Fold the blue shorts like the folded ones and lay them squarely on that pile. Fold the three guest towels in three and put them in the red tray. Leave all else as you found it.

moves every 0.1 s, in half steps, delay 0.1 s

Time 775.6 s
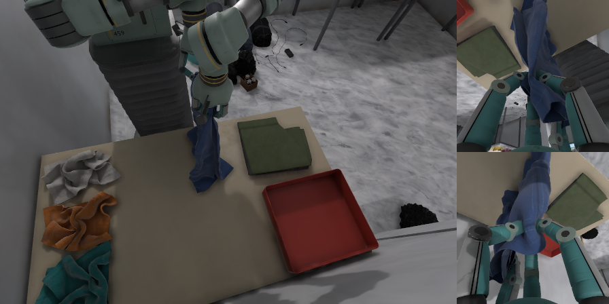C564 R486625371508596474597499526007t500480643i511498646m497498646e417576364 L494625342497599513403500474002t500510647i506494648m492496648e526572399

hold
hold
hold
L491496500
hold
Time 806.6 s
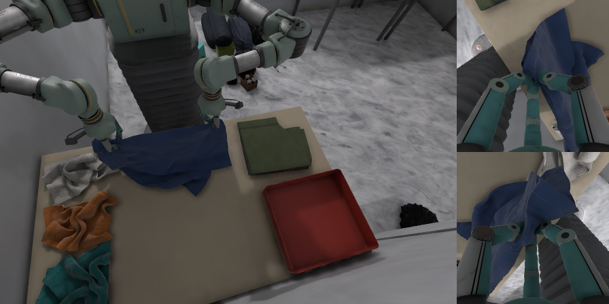C564 R409674344500600500473500596005t500482645i508501647m494500647e343594355 L493674367500600500536500407000t500515645i505497646m497499647e554610404

R507442487 L527442490501506497500
R505440488 L525440491
R504440486i466484471 L523440492500502500500
R502438487e508464507 L524440494500502500500
R502438487e511462508 L524438494
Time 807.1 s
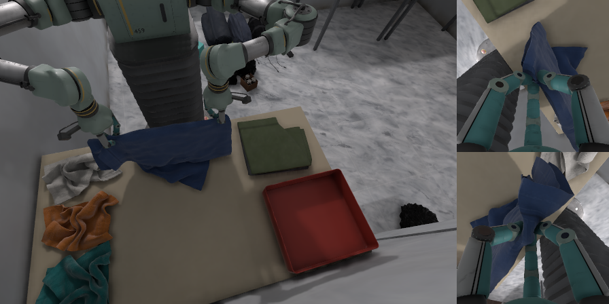C564 R412661340500600500472500596005t500482645i508501647m494499647e345587356 L498660364500600500530500405001t500515645i505497646m496499647e555601406

R502436487 L522438495501502497500
R502436487 L521436493
R500436487 L519436492
R498436488 L517436493501500497500
R498438488 L516438496
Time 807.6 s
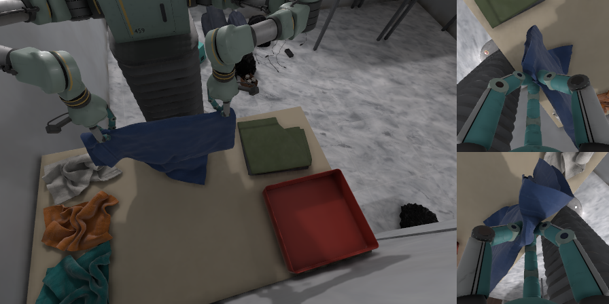C564 R415647338500600501472500596005t500482645i507501647m494499647e347578358 L502647361500600500528500404001t500515645i505497646m496499647e555592408

R494444489 L514444497501500497500
R494452489 L512454498502500499500
R493466492 L511468499
R493478495 L511478499
R491488496
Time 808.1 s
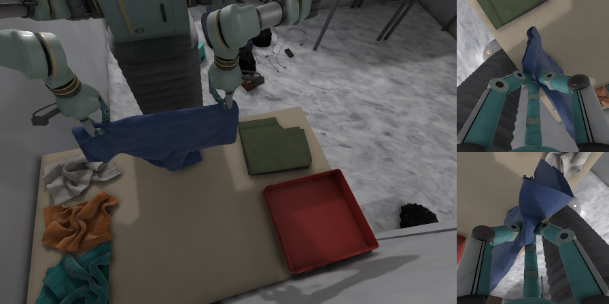C564 R416636336500600501472500596005t500482645i507501647m493499647e349572360 L503635360500600500526500403001t500515645i505497646m496499647e553585408

hold
hold
L507500505
hold
hold
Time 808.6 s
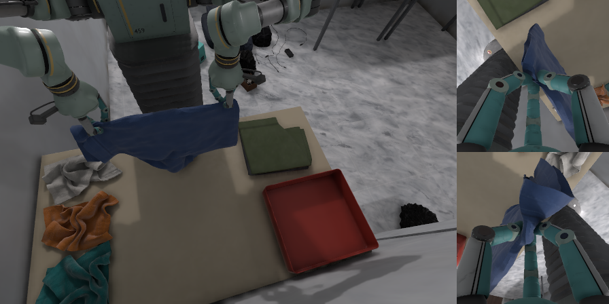C564 R416634335500600501472499596005t500482645i507501647m493499647e350571360 L503634359499600500525500403001t500515645i505497646m496499647e553584409

hold
hold
hold
hold
hold
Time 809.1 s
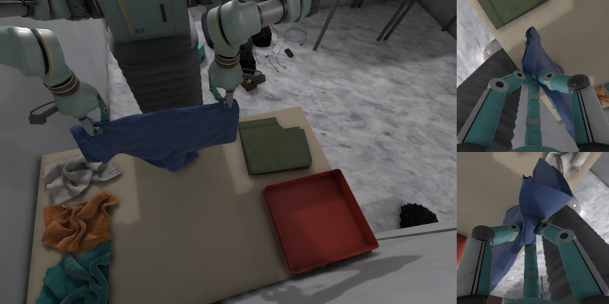C564 R416634335500600501472499596005t500482645i507501647m493499647e350571360 L503634359500600500525500403001t500515645i505497646m496499647e553584409

hold
hold
hold
hold
hold
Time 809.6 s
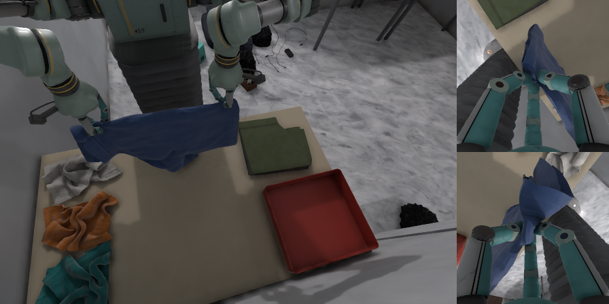C564 R416634335500600501472500596005t500482645i507501647m493499647e350571360 L503634359500600500525500403001t500515645i505497646m496499647e553584409

hold
hold
hold
hold
hold
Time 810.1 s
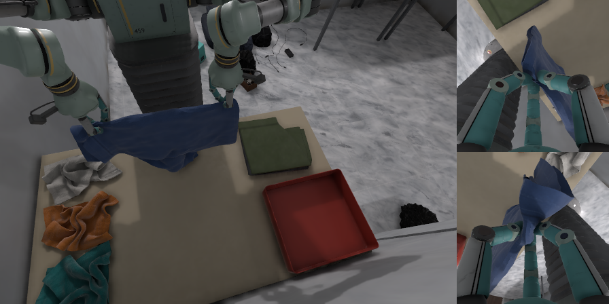C564 R416634335500600501472500596005t500482645i507501647m493499647e350571360 L503634359500600500525500403001t500515645i505497646m496499647e553584409

hold
hold
hold
hold
R490500503 L507500510
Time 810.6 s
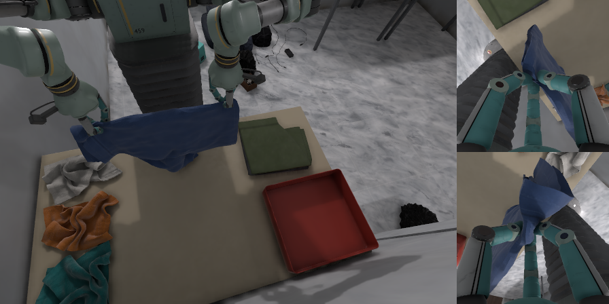C564 R416634335500600501472500596005t500482645i507501647m493499647e350571360 L503634359500600500525500403001t500515645i505497646m496499647e553584409

R491500509 L508500514
R493500520 L506500524
R493498529 L505502534
R492500541 L503502544
R495500549 L501504552499496498500
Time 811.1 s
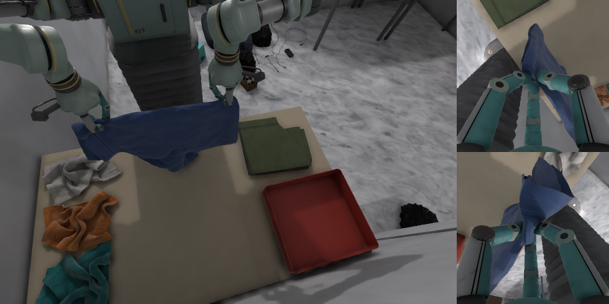C564 R416634338500600501472500596005t500482645i507501647m493499647e349571360 L503634362500600500526500403001t500515645i505497646m496499647e554584410

R495502553498504501500 L500504555
R495504553 L497506554
R495506550 L496506552
R494506547 L495508549
R491506541 L494510547
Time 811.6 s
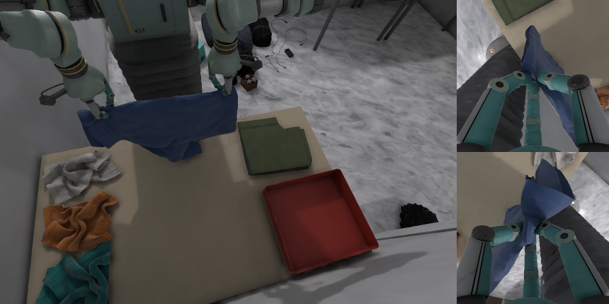C564 R416635349500600500473500596005t500482645i507501647m494499647e347571361 L502635373500600499527499404001t500515645i505497646m496499647e558585415

R489508538 L493512545
R488518536 L492518543
R488526536 L491526541
R487536534e495514496 L491538541
R488542532500502500500 L492544539
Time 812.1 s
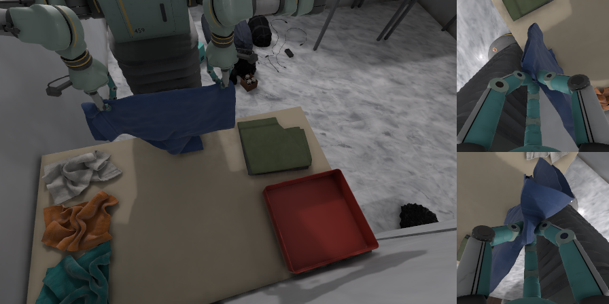C564 R415638358500600500473500596005t500482645i507501647m494499647e345573361 L500638382500600500527499404001t500515645i505497646m496499647e560588417

R488546525 L494546531
R491544516 L495544521
R495538503 L499538507
R500534491 L504534495
R503530476 L508530482499498498500
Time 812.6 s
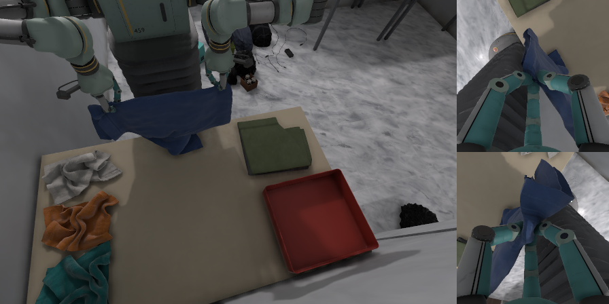C564 R414648362500600500474500597005t500482645i507501647m494499647e345577359 L499648387500600500527500404001t500515645i505497646m496499647e562594417

R506528465 L511528474
R507526455 L513526466
R509526450 L513526461
R509526450 L514526458
R509526450498502501500 L516526457
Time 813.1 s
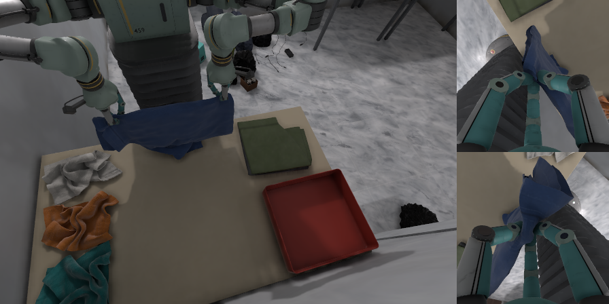C564 R416654354500600500474500596005t500482645i507501647m494499647e347581357 L501654381500600500527499404001t500515645i505497646m496499647e562598415

R508526452 L515526460
R507526455 L514528463
R507528458 L513530466
R505530459 L514530467
R505530459 L514530467
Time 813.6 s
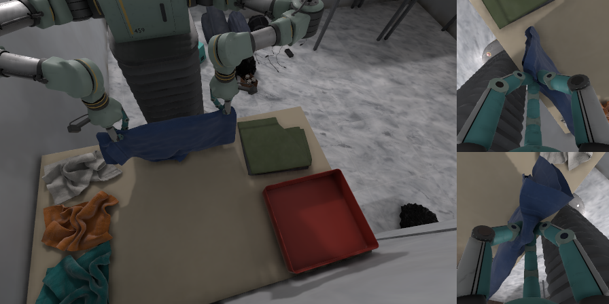C564 R419660344500600500474500597005t500482645i507501647m494499647e351585354 L503660371500600500527499404001t500515645i505497646m496499647e560601412

R504528461 L514528467
R502520474 L511520478
hold
R494502497
hold
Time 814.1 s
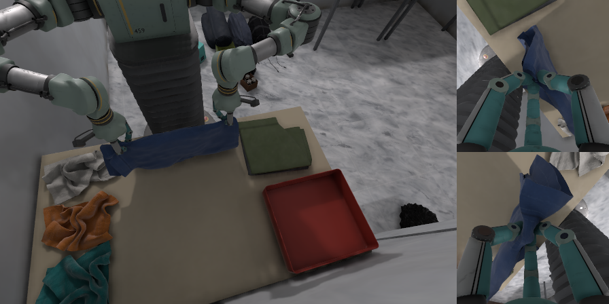C564 R421666337500600500474500597005t500482645i507501647m494499647e354588352 L505666365500600499527499404001t500515645i505497646m496499647e559604410

hold
hold
R495502496 L503504501
R499510485 L506512490
R502520474 L511522478
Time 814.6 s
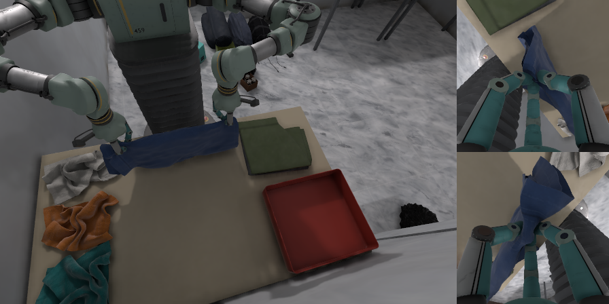C564 R421666337500600500474500597005t500482645i507501647m494499647e354588352 L505666365500600499527499404001t500515645i505497646m496499647e559604410

R503528464 L513530470
R504532461 L516532466
R504532461 L516532466
R502534462 L514532467
R502534462 L512534468
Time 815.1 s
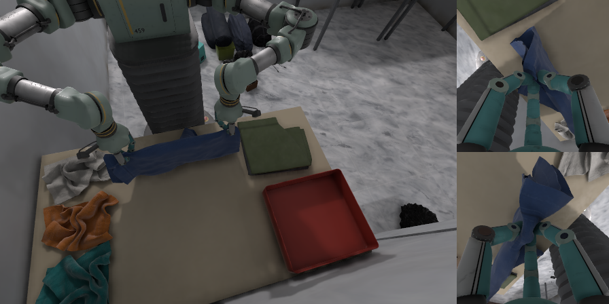C564 R423671330500600500474500597005t500482645i507501647m494499647e358592349 L507671358500600500527499404001t500515645i505497646m496499647e557607408

R502534462 L512534468
R502534462 L515536469
R502534462 L515534469
R501534463 L515536469
R501534463 L514536472
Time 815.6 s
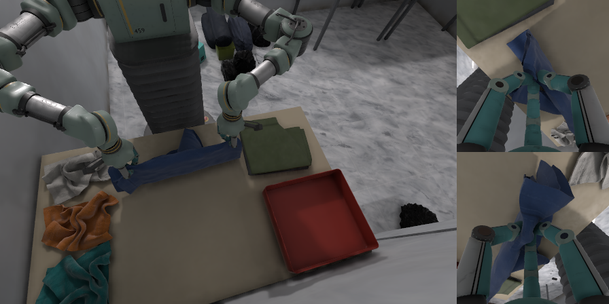C564 R425679321500600500474500597005t500482645i507501647m494499647e363598347 L509679350500600499527499404001t500515645i505497646m496499647e554611404

R501536463 L514536472
R501536463 L514536472
R501538465 L514538472
R499536464 L514538472
R500538466 L515540474
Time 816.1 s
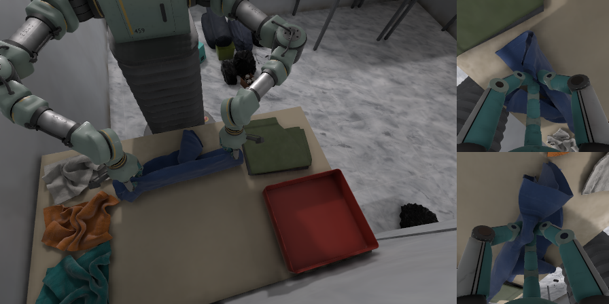C564 R427687314500600500474500597005t500482645i507501647m494499647e368604346 L511687342500600499527499404001t500515645i505497646m496499647e551616401

R499538464 L515540474
R500538466 L515540474
R499538464 L515540474
R499538464 L515540474
R497538465 L515540474
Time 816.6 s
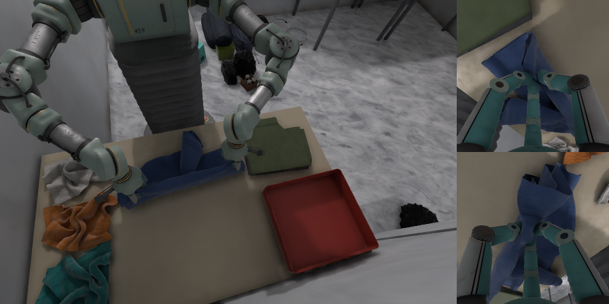C564 R429695306500600500474500597005t500482645i507501647m494499647e375611345 L513695335500600499527499404001t500515645i505497646m496499647e546621397

R498538467 L515540474
R498540467 L515538474
R498540467 L516540475
R495540466 L516540475
R495538466 L516540475
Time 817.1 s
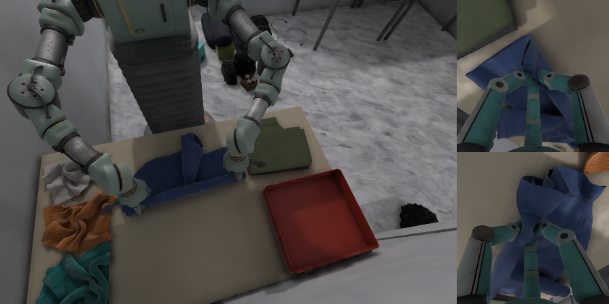C564 R431704299500600500474500597005t500482645i507501647m494499647e383619345 L515704328500600500527500404001t500515645i505497646m496499647e540626393

R494538469 L516540475
R494534472 L514534479
R492526477 L514528483
R491518484 L511520492
R488510491 L510514497
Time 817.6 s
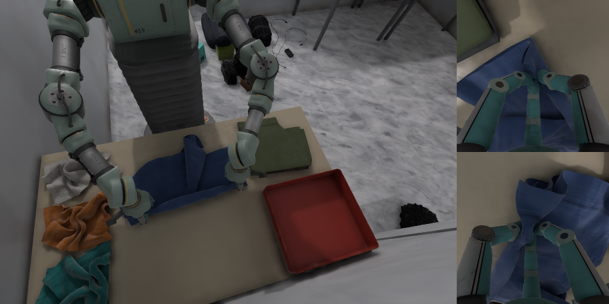C564 R433712293500600501474500597005t500482645i507501647m494499647e394627347 L517712322500600500527500404001t500515645i505497646m496499647e532632389

R486506496
hold
hold
hold
hold
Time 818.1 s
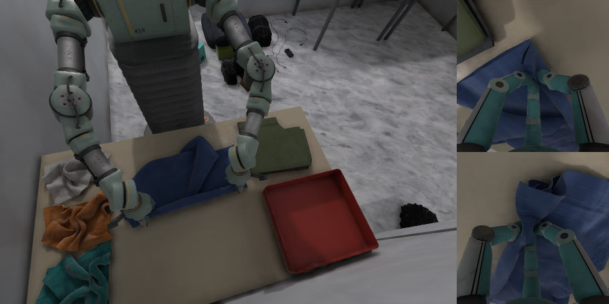C564 R434714291500600500474500597005t500482645i507501647m494499647e397629348 L517713321500600499527499404001t500515645i505497646m496499647e530633388

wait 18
L507500505
hold
hold
L506502506
R489500501 L501504506
R492504502 L496508505
R493506504 L490510503504500498500
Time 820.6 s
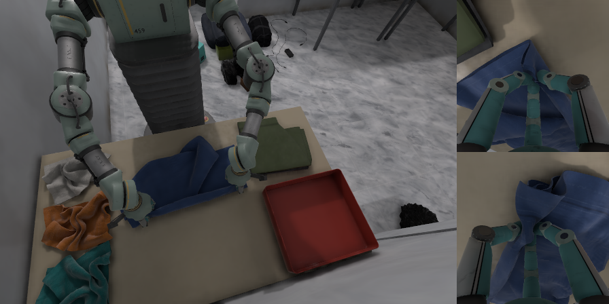C564 R434714291500600500474500597005t500482645i507501647m494499647e397630348 L517714321500600499527499404001t500515645i505497646m496499647e530633388

R494506506499500503500 L488510502
L489506504
L493502504
hold
hold
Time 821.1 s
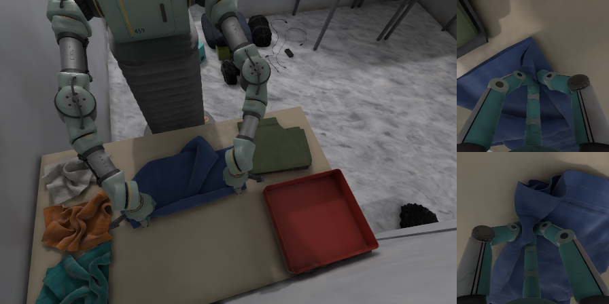C564 R434715291499600500474500597005t500482645i507501647m494499647e399631348 L515715320500600501527501404001t500515645i505497646m496499647e527634387

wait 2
Rt500518490i472487476m530487474 Lt500481489i475514478m528515475
Rt500502497i493499491m508500491 Lt500499497i496502493m505502492
Rt500482501i520515499m480516499 Lt500520502i522487501m480487500
R497496506t500475502i530520500m470521499 Lt500527502i530483501m467480500
Rt500474503i534521501m466523500 Lt500529502i533481502m464478501
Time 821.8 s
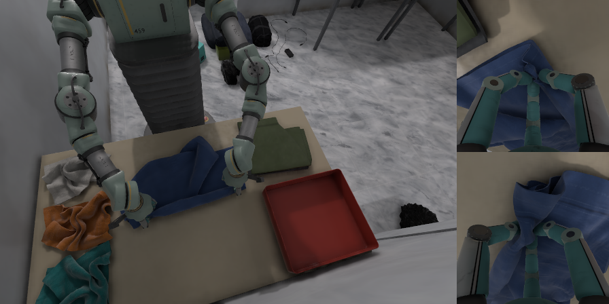C564 R433715291499600500474500597020t500474644i513506644m488506645e399631348 L515716320501600501527501404017t500524645i512492644m490495645e526634387

Rt500487501i520512501m479513500 Lt500515501i520489501m477487501
R499496507t500497500i507505500m492505500 Lt500504500i508496500m491495500
hold
Ri499499500
Ri499499500 Lm501500500
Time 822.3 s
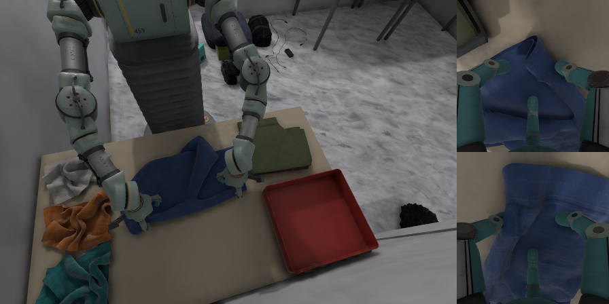C564 R434715291499600500474500597072t500456646i538522646m462522646e400631348 L515716320501600501527501404071t500543647i538478646m462478647e526634387

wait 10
L498496505
L497496506
hold
hold
hold
R498492505497500499500t500504500i497498500m503498500 L500492500t500496500i496502500m503502500
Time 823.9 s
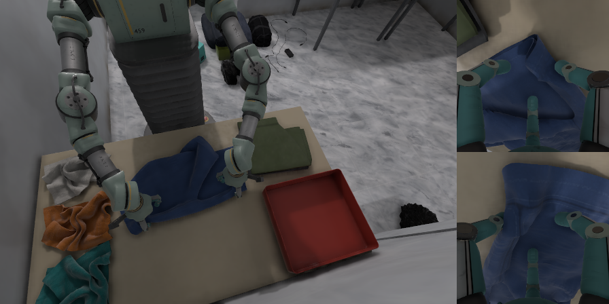C564 R434715291499600500474500597071t500456646i537521646m462522646e400631348 L515716321501600501527501404071t500543647i538478646m463478647e527634387

R501488502495500498500i496498500m504498500 L502488495t500493500i494503500m506504500
R504480495492500498500t500504500i496498500m504498500 L501480486498500501500t500492498i491505498m509506498
R510474493491500496500i496498500m503498500 L502472478t500497500i498501500m502501500
R510462493491500496500t500509498i489494497m511493497 L504462477t500496500i496502500m504502500
R507452496491500496500t500503500i496498500m503498500 L505452484t500494500i493504499m507504499
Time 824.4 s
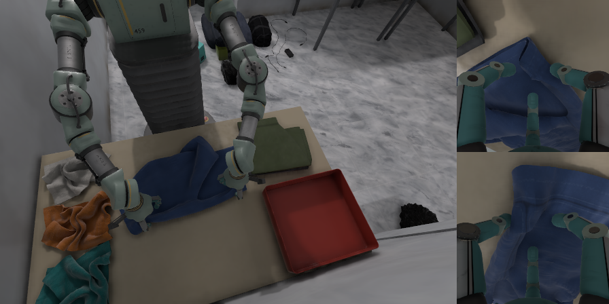C564 R435712289501600495474505596062t500461646i533519646m466520646e397629348 L516712317500600500527500404056t500536646i531482646m469482646e524633385

R503442505t500508499i491495498m510494498 L509442495t500483495i479512492m521512492
R498436517500500500500t500497502i505503502m495503502 L509434509t500498500i497502500m503502500
R495432528505500502500t500497501i505503501 L515430519t500504501i504498502m495497502
R493430533508500502500t500495501 L521430525
R492436539510500501500 L521436525t500504501
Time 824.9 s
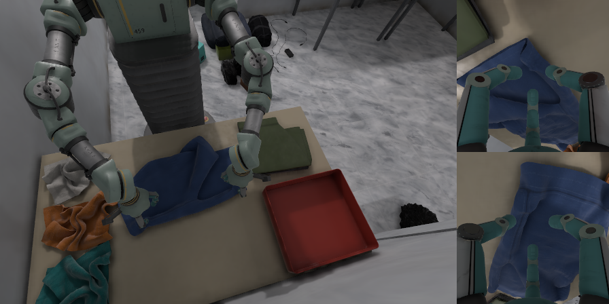C564 R436700291501600494474506596056t500464647i531518646m469518647e390619345 L518699316500600500527500404043t500531646i525486645m475486646e527625385

R490446540508500502500 L517446527
R489460542508500502500 L513460527
R489468542 L510470527
R489474542 L507480526
R488478545 L505482527
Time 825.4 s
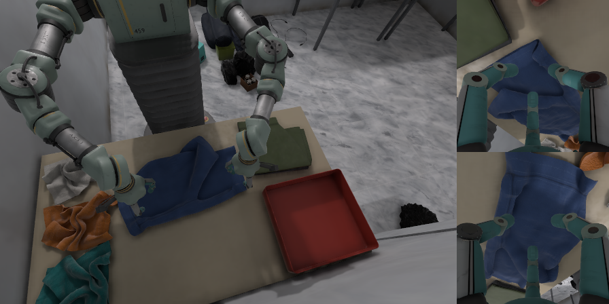C564 R434690299500600499474501597060t500462647i532519646m467519647e383610344 L522690322500600500527500404050t500533646i528484646m471483647e537618390

R487480548 L505482529
R488480552 L504484532
R487480555e468478504 L502484533
R488482557e472480504 L502486533
R486484558e469482506 L500486534
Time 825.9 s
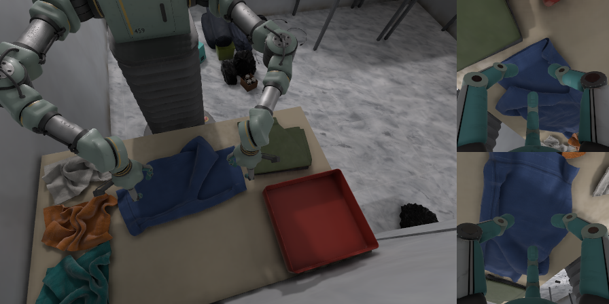C564 R431686310500600499474501597060t500462647i533519646m467519647e374604345 L523687328500600500527500404050t500533646i528484646m471483647e543616394

R485484560e469486506 L499488537
R484486563e469488506 L499488539
R484486566e473486505 L499488539
R484488570 L497490540
R482490571 L495492541
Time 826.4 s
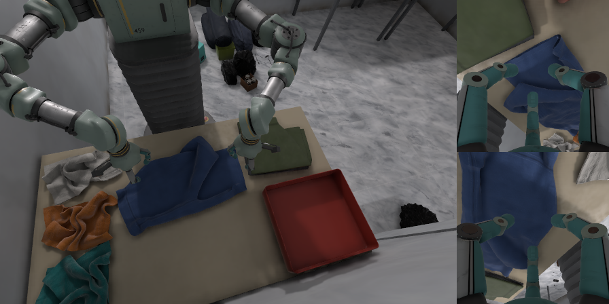C564 R428683323500600499474501597060t500462647i533519646m467519647e366600346 L523685336500600500527500404050t500533646i528484646m471483647e550614400

R483490573 L494492544
R482492576 L491492546
R481494579 L491494546
R480494577 L491496546
R483496569 L491496541
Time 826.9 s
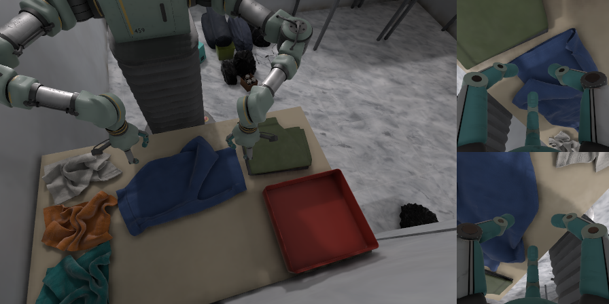C564 R424682340500600499474501597060t500462647i533519646m467519647e359597348 L522684345500600500527500404050t500533646i528484646m471483647e555613406

R486496558 L491496534
R490498544 L493498524
R493498529 L495498516
R495498516 L497498511
hold
